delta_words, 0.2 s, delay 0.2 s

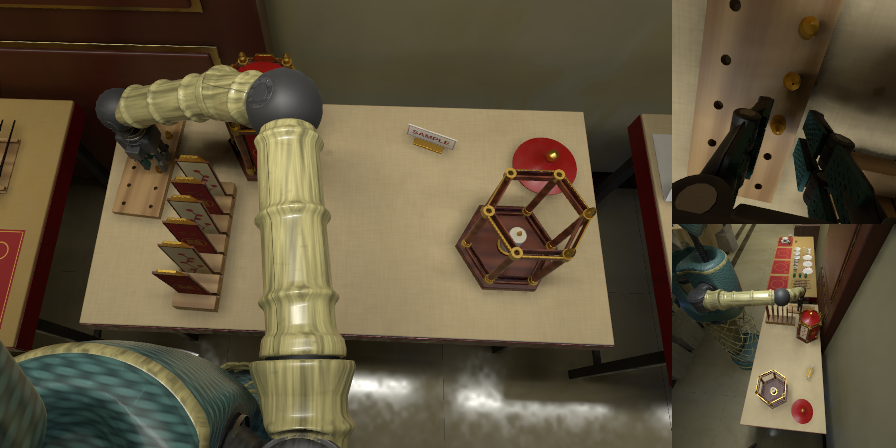R -462 1181 603, 1 100 1, 99 -1 -13, 32. Base. Camera 1252, -1 94 34, 100 1 0

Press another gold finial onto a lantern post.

R left 4 down 30 near 7 tipaway 0
